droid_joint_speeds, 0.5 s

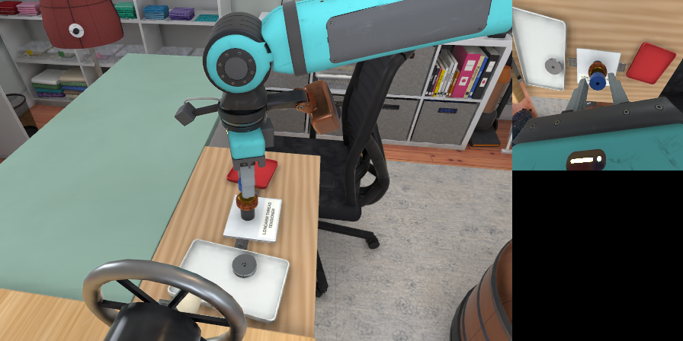R joints -28 28 75 0 77 168, 825 409 847, 0 0 -100, 64 -77 0, 38. Camera 587 770 1242, 39 -65 -65, -87 -50 -2

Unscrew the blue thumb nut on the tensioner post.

[0.00, 0.00, 0.00, 0.00, 0.00, -0.10, 1.00]
